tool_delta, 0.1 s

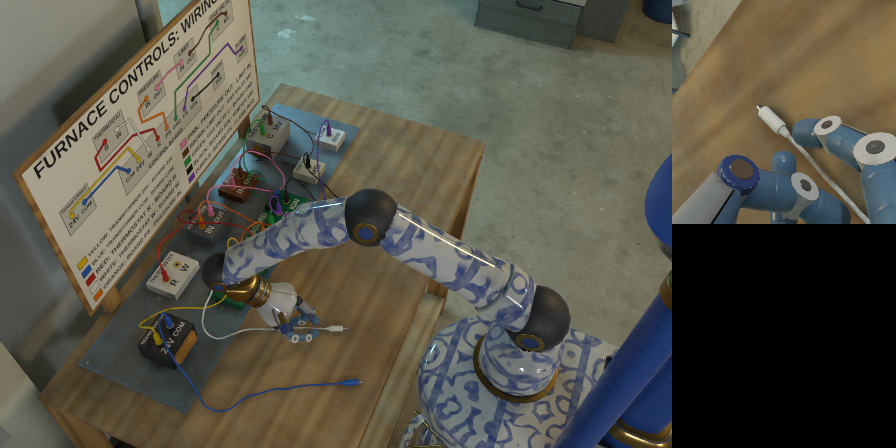R -34 1189 705, 70 72 -2, -72 70 3, 24, tips 0 29 103, 14 7 146, -13 7 147. Base. Camera 2071, 1 77 63, 100 -1 0

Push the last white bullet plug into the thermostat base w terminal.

R491500523500496496499i500500500m500500500
